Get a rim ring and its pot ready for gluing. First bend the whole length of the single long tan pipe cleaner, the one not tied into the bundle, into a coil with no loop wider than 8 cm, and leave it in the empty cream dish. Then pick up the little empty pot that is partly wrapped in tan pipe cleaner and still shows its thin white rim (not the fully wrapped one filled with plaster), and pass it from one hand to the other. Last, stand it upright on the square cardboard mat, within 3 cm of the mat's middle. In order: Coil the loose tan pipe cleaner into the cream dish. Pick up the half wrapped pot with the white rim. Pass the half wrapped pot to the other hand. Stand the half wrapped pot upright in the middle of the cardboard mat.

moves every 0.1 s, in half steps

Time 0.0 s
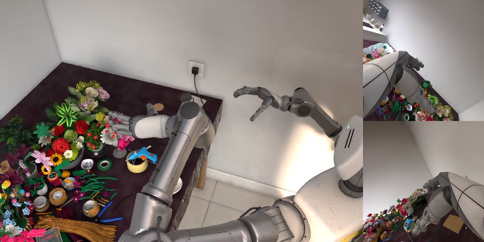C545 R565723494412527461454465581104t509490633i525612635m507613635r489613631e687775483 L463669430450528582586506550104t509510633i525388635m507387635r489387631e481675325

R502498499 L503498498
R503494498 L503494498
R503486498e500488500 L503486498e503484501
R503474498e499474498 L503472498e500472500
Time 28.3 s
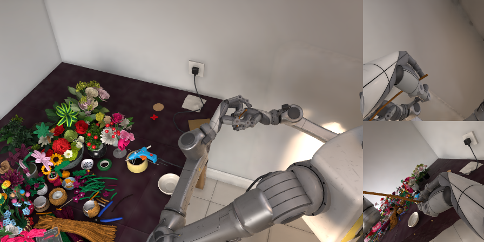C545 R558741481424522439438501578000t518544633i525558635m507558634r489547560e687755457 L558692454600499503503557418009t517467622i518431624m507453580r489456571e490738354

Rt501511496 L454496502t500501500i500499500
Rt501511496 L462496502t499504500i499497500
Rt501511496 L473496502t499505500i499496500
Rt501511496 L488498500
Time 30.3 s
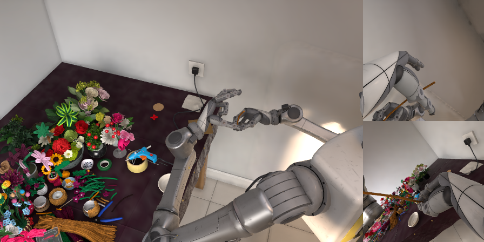C545 R558741481424522439437501578000t518544633i525558635m507558634r489547560e687755457 L549692454600499503503557418104t509510633i525388635m507387635r489456571e487735353

Rt501511496 L503498498502500499500t500497500i500502500m500503500
Rt501511496 L502498496504500500500t500494502i500503501r500500499
Rt501511496 L502498496510502501500t500497500m500501500r500501500
Rt501511496 L501498495517502501500t501496500i500505500m500503500r500500501
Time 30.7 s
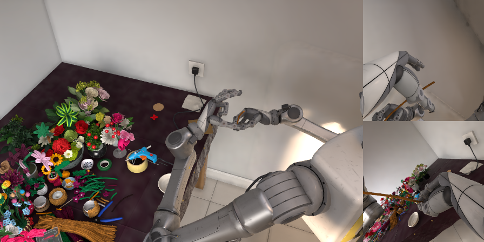C545 R558741481424522439438501578000t518544633i525558635m507558634r489547560e687755457 L549692454600499502502560420099t509506634i525390636m507390635r489457571e488736353

Rt501511496 L503498493521502499500t501494500i500508500m500506500r500500501
Rt501511496 L503500493521502499500t501492500i500509499m500509500
Rt501511496 L503500493521502499500t502490500i500509499m500510500
Rt501511496 L503498493521502499500t502490500i500510500m500511500
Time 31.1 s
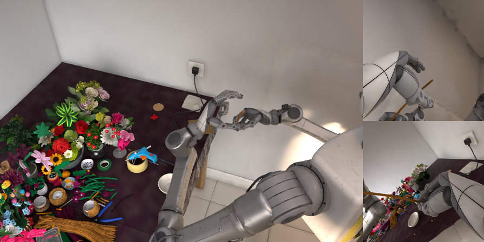C545 R558741481424522439438501578000t518544633i525558635m507558634r489547560e687755457 L549692453600498501502571430079t511496634i525402635m506399635r489457572e493741356

Rt501511496 L502498492521502499500t502490500i500510500m500511500
Rt501511496 L500498493521502499500t502490500i500510500m500511500
Rt501511496 L501498495519502500500t502490500i500510500m500510500e521518523
Rt501511496 L503498493517502501500t502490500i500511500m500510500
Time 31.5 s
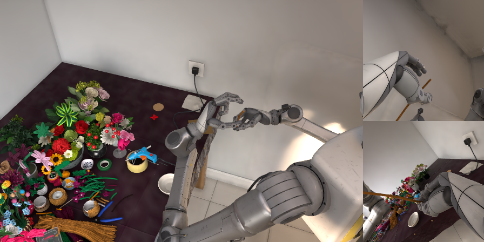C545 R558741481424522439438501578000t518544633i525558635m507558634r489547560e687755457 L549692451600498499501581441053t513484634i525415635m506413635r489457572e497745359

R502498499t501511496 L502498496512502500500t501491500i500510500m500511500
Rt501511496 Lt501493500i500504500m500505500
Rt501511496 L503498498503502501500t500498500i500503500m500505500
Rt501511496 Lt500501500i501500500m501500500
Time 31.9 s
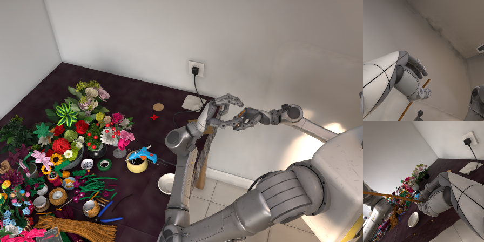C545 R558741481424522439438501578000t518544633i525558635m507558634r489547560e687755457 L549692451600498498501584446035t514475634i525424635m506423635r489457572e498746361

Rt501511496 L503500498500500500500t500498500i500503500m500503500r500500499
Rt501511496 Lt500499500i500501500m500501500
Rt501511496 L501498497
Rt501511496 Lt500499500i500499500
Rt501511496
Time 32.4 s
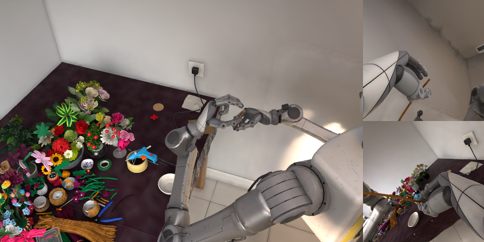C545 R558741481424522439438501578000t518544633i525558635m507558634r489547560e687755457 L549692451600498498501584446032t515474634i526425635m507425635r489457571e498746361

Rt501511496
Rt501511496
Rt501511496
Rt501511496
Rt501511496
Rt501511496
Rt501511496
Rt501511496
Rt501511496
Rt501511496
Rt501511496
Rt501511496
Rt501511496
Rt501511496
Rt501511496 L503500498
Rt501511496
Rt501511496 L503498498
Rt501511496
Rt501511496
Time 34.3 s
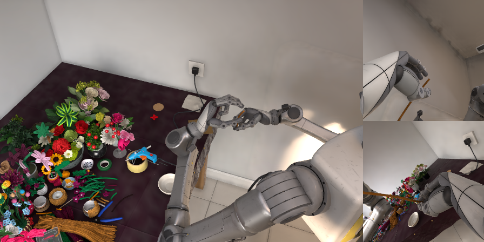C545 R558741481424522439438501578000t518544633i525558635m507558634r489547560e687755457 L549692451600498498501584446032t515474634i526425635m507425635r489457571e498746361

Rt501511496 Lt500499500i500502500m500502500
Rt501511496 L507498500499498503500t500498500i500501500m500501500
Rt501511496 L510500501499496503500t500493499i500503499m500503499r500500499
Rt501511496 L512500500499496503500t500498500i500502500m500502500r500500501
Rt501511496 L512498500t500497500i500504500m500504500r500500501
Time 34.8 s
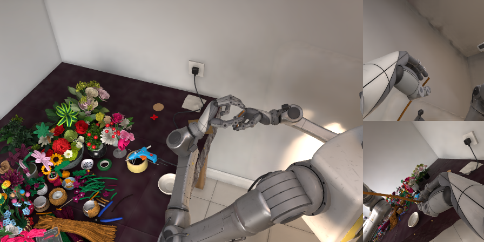C545 R558741481424522439437501578000t518544633i525558635m507558634r489547560e687755457 L551692451600499500501584446025t515469634i526428635m507428635r489457571e498746361

Rt501511496
Rt501511496 Lt500498500i500501500m500501500
Rt501511496 Lt500492498i500502499m500503499r500500497
Rt501511496 Lt500499500i500502500m500502500r500500499
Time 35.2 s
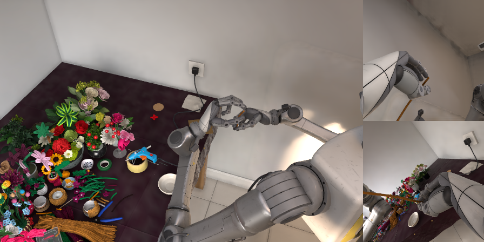C545 R558741481424521439438501578000t518544633i525558635m507558634r489547560e687755457 L551692452600500500501584446019t516466634i525431635m507431635r489457571e498746361

Rt501511496 Lt500499501i500503501m500504501r500500501
Rt501511496 Lm500502501
Rt501511496 Lt500496499i500501499m500502499r500500501
Rt501511496 Lt500499500i500501500m500501500
Rt501511496 Lt500499500i500502500m500502500
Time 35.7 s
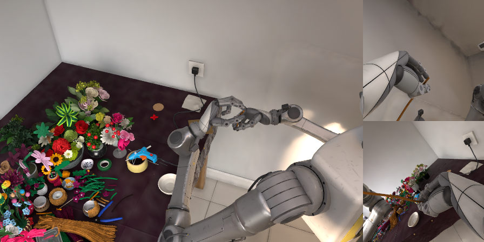C545 R558741481424522439438501578000t518544633i525558635m507558634r489547560e687755457 L551692451600500501501584446013t516464634i526434635m507434635r489457572e498746361

Rt501511496 Li500499500m500499500
Rt501511496 Lt500494499i500503499m500503499r500500499
Rt501511496 Lt500498500i500503500m500502500r500500499
Rt501511496 Lt500497499i500502500m500502500
Rt501511496 Lt500501501i500499501r500500501
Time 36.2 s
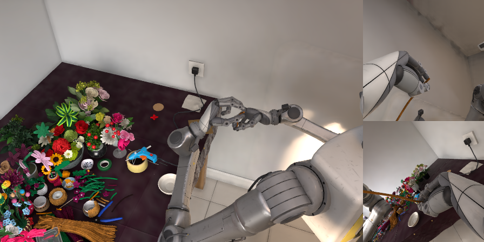C545 R558741481424522439438501578000t518544633i525558635m507558634r489547560e687755457 L551692451600500501501584446008t517461634i526436636m507437635r489457571e498746361

Rt501511496 Lt499500500i500501500
Rt501511496 Lt500494498i499504499m500503499r500500499
Rt501511496 Lt501488496i499507498m500506498r500500497
Rt501511496 Lt501486495i499507497m500507497r500500497
Rt501511496 Lt501489496i499505498r500500497
Rt501511496 Lt501489496i499505498r500500497
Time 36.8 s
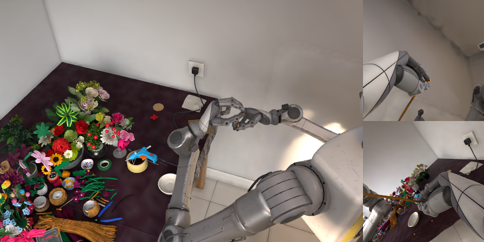C545 R558741481424521439438501578000t518544633i525558635m507558634r489547560e687755457 L551692451600500501501584446000t518456633i525439634m507441634r489457567e498746361

Rt501511496 Lt500490496r500500497
Rt501511496 Lt500490496r500500497
Rt501511496 Lt500490496r500499497
Rt501511496 Lt500490496r500499497
Rt501511496 Lt500490496r500499497
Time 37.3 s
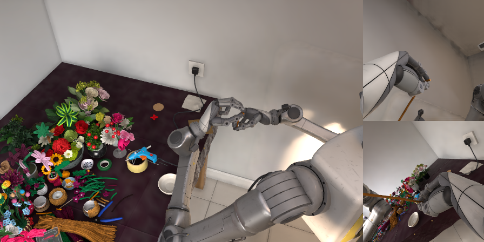C545 R558741481424522439437501578000t518544633i525558635m507558634r489547560e687755457 L551692451600500501501584446000t518457632i525439634m507441634r489456563e498746361

R502498499497502499500t501511496 L502500496503498501500t500489496r500499498
R499496503488504496500t501511496 L507504491512498504500t500489496
R497494507477506493500t501511496 L512508486523496507500t500489496r500498499
R496492509465508488500t501511496 L518514483532494511500t500490496
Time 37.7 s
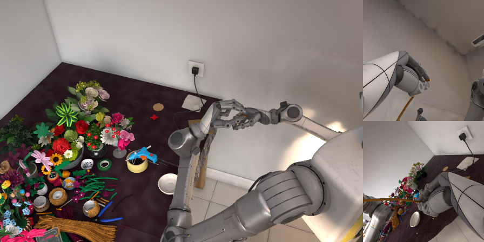C545 R557740482423517439440513579000t518544633i525558635m507558634r489547560e687754458 L553694450600503503499590456000t518456632i525439634m507441634r489454561e500748361

R498492508456512485500t501511496e497484525 L522522478540492516500t500490496
R499492505452512482500t501511496e494486522 L522526475539492519500t500489496
R499492503451512480500t501511496e492488521 L522528475538492517500t500489496
R499496498451510480500t501511496 L521530476536492518500t500489496
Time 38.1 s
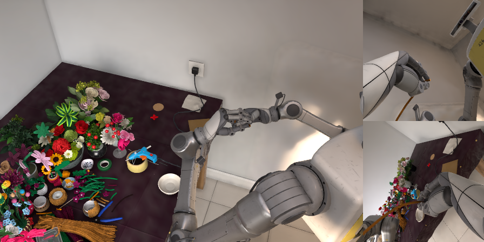C545 R556739483419506442451549573000t518544633i525558635m507558634r489547560e686751463 L557700445598513513489598483000t518456632i525439634m507441634r489453560e505751360

R501498495449510481500t501511496 L522534478535490516500t500490496
R502496492448510480500t501511496 L523536479535490516500t500490496
R504494491450510479500t501511496 L521538480534490517500t500489496
R504494488451510480500t501511496 L520542483534490517500t500489496e526516489
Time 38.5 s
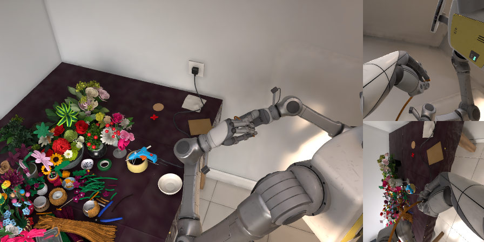C545 R556738482415497448466579551000t518544633i525558635m507558634r489547560e685749466 L561709442595520525477597507000t518457632i525439634m507441634r489453560e509755357

R506494487451508480500t501511496 L520544483535490516500t500489496e529518490
R505492485451508480500t501511496 L520546486538490517500t500489496e525516492
R507492484453506479500t501511496 L518546487539492519500t500489496e524512493
R507492484455506480500t501511496 L516546488539494519500t500489496
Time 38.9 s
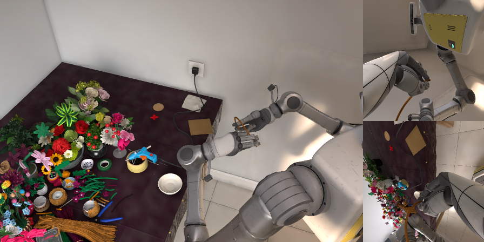C545 R557736479411492456481596521000t518544633i525558635m507558634r489547560e683748468 L565719440590522538465588531000t518456632i525439634m507441634r489453560e516758354

R507490484456506482500t501511496 L517548490541494518500t500490496
R509488483458504481500t501511496 L515548491542494519500t500490496
R510486482458502481500t501511496e482494513 L515548491545494520500t500489496
R511484479457502479500t501511496e483496510 L513546495545494520500t500489496
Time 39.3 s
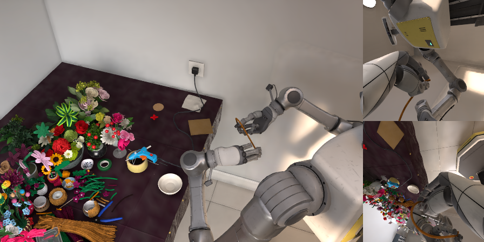C545 R559734476408492462496599490000t518544633i525558635m507558634r489547560e681746471 L568730438584519550452568555000t518456632i525439634m507441634r489453560e521761352

R510482478458502481500t501511496 L511544496544494518500t500489496
R512480477458500481500t501511496 L510542497544494518500t500489496
R513482476458500481500t501511496 L511540498542494519500t500489496
R516480472458498481500t501511496 L510536501542494519500t500490496
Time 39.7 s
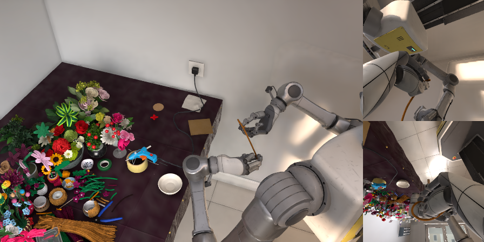C545 R561731472406495466510591459000t518544633i525558635m507558634r489547560e678745473 L569739439580512559441541570000t518456632i525439634m507441634r489453560e525762350

R516478472458498481500t501511496 L508534502544496518500t500490496
R513480476465498484500t501511496 L505526501537496515500t500489496e514506501
R512484481472496489500t501511496 L505518501528498511500t500489496
R509492488484496493500t501511496 L503508501516498507500t500489496
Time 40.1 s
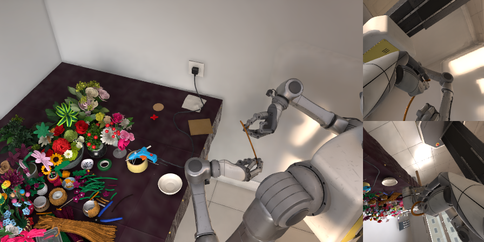C545 R564727467406497465520577439000t518544633i525558635m507558634r489547560e677745473 L570744440577504563437516576000t518456632i525439634m507441634r489453560e528764349

Rt501511496 Lt500490496
Rt501511496 Lt500489496
Rt501511496 Lt500489496
R501496497498500501500t501511496 L502500499501500502500t500489496
R504492491489500497500t501511496 L501506502510500506500t500490496
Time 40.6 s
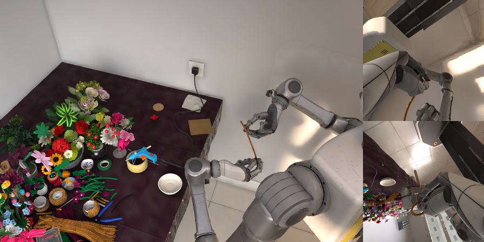C545 R564727467406497465521576438000t518544633i525558635m507558634r489547560e676745473 L570744440577504564437515576000t518456632i525439634m507441634r489453560e528764349

R509486483477500493500t501511496 L500510504522498510500t500490496
R513478476465500488500t501511496 L501512509534498514500t500489496
R517474469460500487500t501511496e490516480 L500512512543498517500t500489496
R517472466455500487500t501511496 L498510515545498520500t500489496
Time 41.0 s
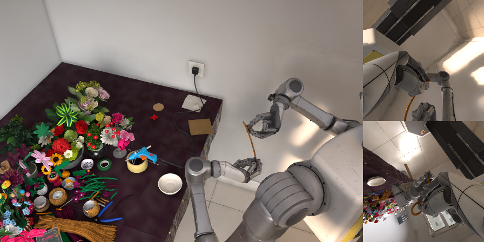C545 R566723462406497466526558423000t518544633i525558635m507558634r489547560e676747471 L570746442576496565435491576000t518456632i525439634m507441634r489453560e528764349

R517472469454500486500t501511496 L497508518545496520500t500489496
R518474471454498486500t501511496 L495504519545498520500t500489496e501502513
R516476472454498486500t501511496 L493502520545498520500t500490496e500502516
R517476474454498486500t501511496 L493498523545500520500t500490496e496500516
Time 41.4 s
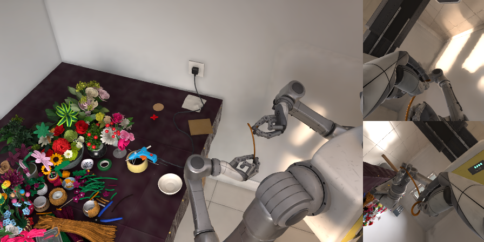C545 R570718456406496467531526408000t518544633i525558635m507558634r489547560e675751466 L569747446577485562438457566000t518457632i525439634m507441634r489453560e528764352

R516478476454498486500t501511496 L494494525546500522500t500489496e492498519
R515480479454498486500t501511496 L492492526546500522500t500489496e491498520
R515482479454498486500t501511496 L490490527544500523500t500489496e491498520
R515486482454498486500t501511496 L491486528544500523500t500490496
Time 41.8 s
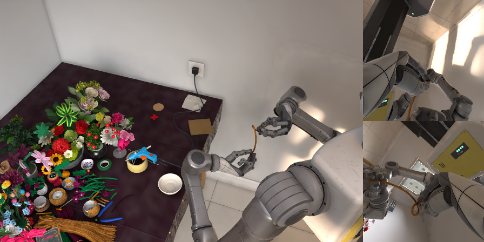C545 R573714452406496467533490406000t518544633i525558635m507558634r489547560e676755459 L567746452580477555447429547000t518456632i525439634m507441634r489453560e527763356

R512488486454498486500t501511496 L491484528545500524500t500490496
R512492488453498484500t501511496 L489482528543500525500t500489496
R512494488453498484500t501511496 L490480529543502525500t500489497
R509496492456496485500t501511496 L491480528543502525500t500489497
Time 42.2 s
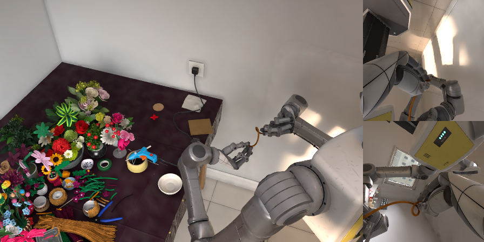C545 R575712450406497467531454416000t518544633i525558635m507558634r489547560e679759451 L565742458585475546463409520000t518456633i525439634m507441634r489453560e523762360

R508498498456496485500t501511496 L491478528544502527500t500490496
R507502500453496484500t501511496 L490476529542502528500t501489496i499507498e486492527
R507506503453496484500t501511496 L491472528542504531500t501490496m499505498e486492527
R502510508455494483500t501511496 L492470526542504531500t501489496
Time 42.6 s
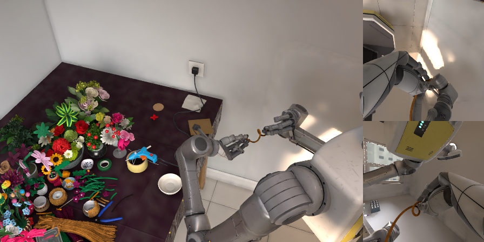C545 R576713450406497465525426438000t518544633i525558635m507558634r489547560e681763444 L563737464591481536483402490000t518456633i525439635m507440634r489453560e520760366

R500510512456494485500t501511496e500514465 L492470526542502531500t501489496
R497512514456494485500t501511496e497514464 L492472526542502531500t501489496
R496514516456494485500t501511496 L493470523540502532500t501489496
R496512516461496486500t501511496 L493474520533502527500t501489496
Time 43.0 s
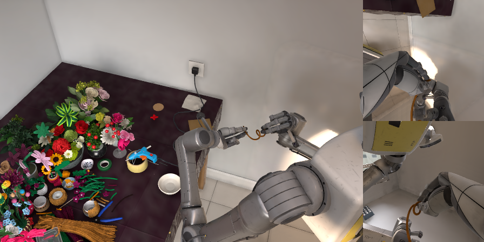C545 R576715453408496461517407468000t518544633i525558635m507558634r489547560e681765437 L561732469595492529505408460000t518456633i525439635m506441634r489453560e516757370

R497510514471498490500t501511496 L497480514525502522500t501489496
R500506507485498495500t501511496 L499488505514500512500t501489496
Rt501511496 Lt501489496
R502498499500500500500t501511496 L502498499t501489496
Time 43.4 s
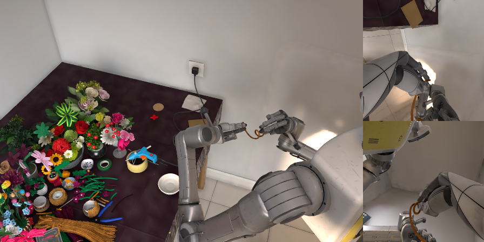C545 R575717455408495460513403481000t518544633i525558635m507558634r489547560e682766435 L560730472596499528514415449000t518456633i525439635m506441634r489453560e514756371

Rt501511496 L503500498500500500500t501489496
R502498499497500499500t501511496 L502498499501500502500t501489496
R501502506491498496500t501511496 L502490503511500507500t501489496
R500508516480494491500t501511496 L502482511524500516500t501489496e503500510
R499512526469492488500t501511496 L503474517534500526500t501489496e502500511
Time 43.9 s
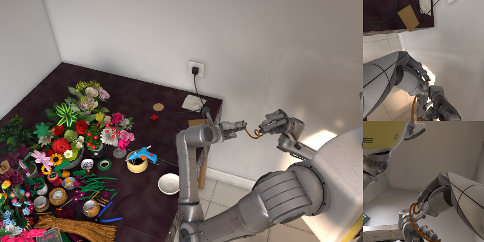C545 R575718457409496458510401489000t518544633i525558635m507558634r489547560e682765435 L560728473596502528519420442000t518456633i525439635m506441634r489453560e514756372

R498512532464490487500t501511496 L504468519542500531500t501489496e498496508
R495512535461490486500t501511496 L505466516546500533500t501489496e496496505
R495512538461492486500t501511496 L503468512545500536500t501489496e497498502
R495510538460492487500t501511496 L503470510545502536500t501489496e497498502
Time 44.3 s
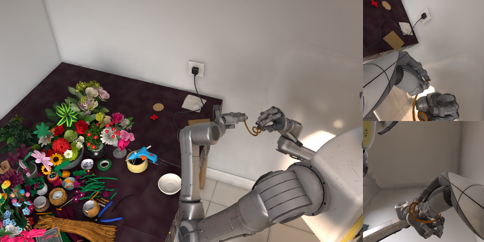C545 R574721465412492453500401517000t518544633i525558635m507558634r489547560e682765436 L561722477594517531535449421000t518456633i525439635m506441634r489453560e513755373

R496506540460494487500t501511496 L507470508544502539500t501489496e497498499
R498504539460494487500t501511496 L508474505544502539500t501489496
R499502540461496489500t501511496 L509478504542502540500t501489496
R499500540461498489500t501511496 L510484501542504540500t501489496
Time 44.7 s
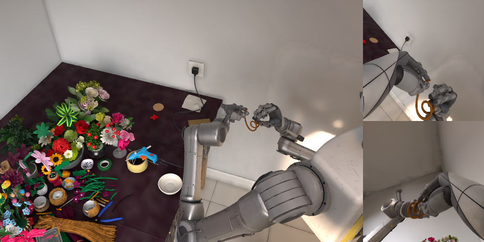C545 R573722473414486452489412545000t518544633i525558635m507558634r489547560e683765436 L562718479587533537542489410000t518456633i525439635m506441634r489453560e511754372

R499498540461498489500t501511496 L509488499541504541500t501489496
R500498542461500486500t501511496 L508494498540504544500t501489496e493498481
R500496542461502486500t501511496 L507500496540504544500t501489496e492498479
R501494541461502486500t501511496 L509506495538506545500t501489496e485496474
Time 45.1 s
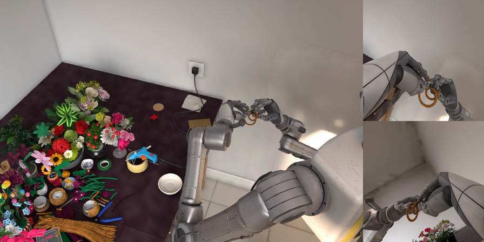C545 R572721483413481456481430568000t518544633i525558635m507558634r489547560e686764437 L562717479575547546536529411000t518456633i525439635m506441634r489453560e509754368

R501494537464502487500t501511496 L508512493537504543500t501489496
R502496531470504485500t501511496 L508514493532504537500t501489496
R502496522478504490500t501511496 L506510494521504527500t501489496e466476483
R506492510494506501500t501511496 L502502499503502505500t501489496e467474499
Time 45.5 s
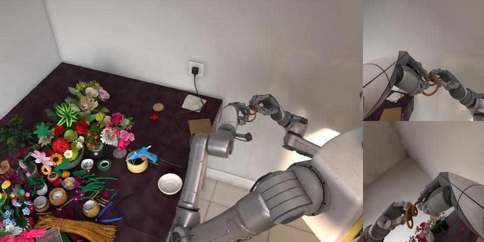C545 R572721490410479461476449582000t518544633i525558635m507558634r489547560e689763438 L563720478563555555521556420000t518456633i525439635m506441634r489453560e504751363

R508488498508510514500t501511496 L498492504484498481500t501489496e488490514
R512486488520512521500t501511496 L499486505471498464500t501489496
R514482485525514527500t501511496 L499484505463498454500t501489496
R515480482528514527500t501511496m499495498 L502484503458498453500t501489496
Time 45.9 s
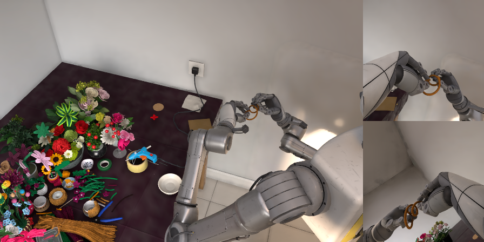C545 R574718489411471466490437577000t518544633i525558635m507558634r489547560e682766431 L563718479574549547532535412000t518456633i525439635m506441634r489453560e504750367

R515482479528512527500t501511496e448512468 L504484500458498453500t501489496
R518482475529512529500t501511496e457508479 L505488497457496456500t501489496
R518482471531510528500t501511496e475502501 L508490493457496456500t501489496
R515484467531510528500t501511496e492496519 L509492488457498456500t501489496
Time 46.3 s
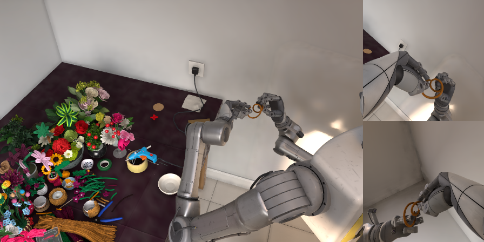C545 R578714484414461467511422562000t518544633i525558635m506557634r489547560e674768426 L564715479587534535539493408000t518456633i525439635m506441634r489453560e507751374

R514486466531508528500t501511496e500494531 L512494486458498460500t501489496
R514488468528506523500t501511496e503492533 L511496484464498468500t501489496
R511490475522504517500t501511496e505492532 L508498486471498475500t501489496
R507494484513502511500t501511496e503494521 L507498491485500486500t501489496
